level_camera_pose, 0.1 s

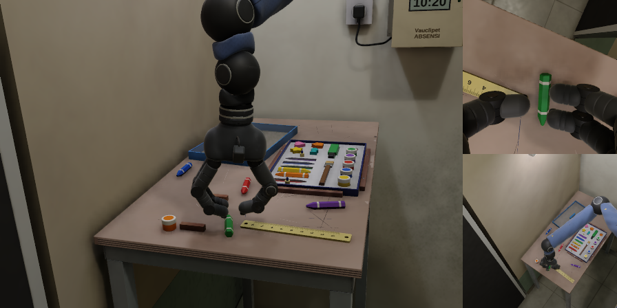R -17 397 821, -8 100 0, -100 -8 -1, 18, tips 0 -22 158, 15 19 159, -15 18 160. Base. Camera 437, -2 32 95, 100 5 0
R496599455492600500400492499018t500500500i500500500m500500500 B500500500

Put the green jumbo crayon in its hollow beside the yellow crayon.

R494600454489599500401489499018t500501501i500500501m500501501
